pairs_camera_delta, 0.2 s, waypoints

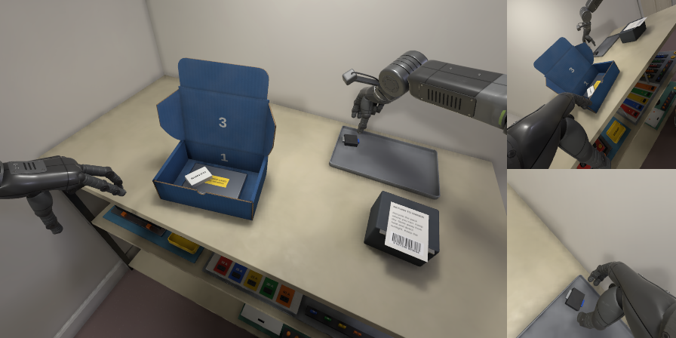R 310 -140 733, -3 69 73, 17 -71 68, 60, tips 15 9 125, 24 84 126, 6 85 125, -10 40 66, -21 39 59. L -305 71 461, 9 62 78, -74 56 -36, 96, tips 15 12 123, 24 -106 124, 7 -107 125, -10 -40 66, -22 -39 60. Base. Head -13 42. Camera 524, 2 -68 -73

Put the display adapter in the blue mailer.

R: position x=+6 y=+3 z=+15 rotation rx=+0.5 ry=+0.7 rz=+0.3 grip=+1 thumb thumb_x=+0 thumb_y=-1 thumb_z=+0 index index_x=+0 index_y=+0 index_z=+0 middle middle_x=+0 middle_y=+0 middle_z=+0 ring ring_x=+0 ring_y=+0 ring_z=+0 little little_x=+0 little_y=+0 little_z=+0 | L: position x=+0 y=+0 z=+0 rotation rx=+0.0 ry=+0.1 rz=+0.0 thumb thumb_x=+0 thumb_y=+0 thumb_z=+0 index index_x=+0 index_y=-1 index_z=+0 middle middle_x=+0 middle_y=+0 middle_z=+0 ring ring_x=+0 ring_y=-1 ring_z=-1 little little_x=+0 little_y=+0 little_z=-1 | base forward=+0 left=+0 turn_left=+0.0
